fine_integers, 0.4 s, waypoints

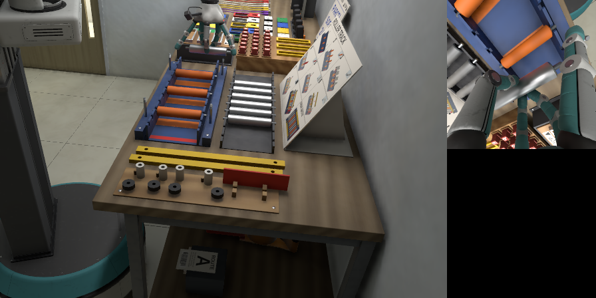R 567 62 922, -3 -9 -100, 37 93 -10, 23, tips 0 -21 146, 99 -33 140, 10 16 145, -10 16 145, -92 -30 144. Base. Camera 221 -1242 1425, 26 78 -56, 96 -27 6
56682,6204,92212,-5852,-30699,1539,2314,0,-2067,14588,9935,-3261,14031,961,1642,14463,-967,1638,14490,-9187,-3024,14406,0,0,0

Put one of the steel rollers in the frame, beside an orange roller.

53070,7691,87640,-5857,-30734,1128,871,0,43,13334,9962,-3281,14050,762,-58,13663,-766,-61,13691,-9024,-2936,14496,11,16,0
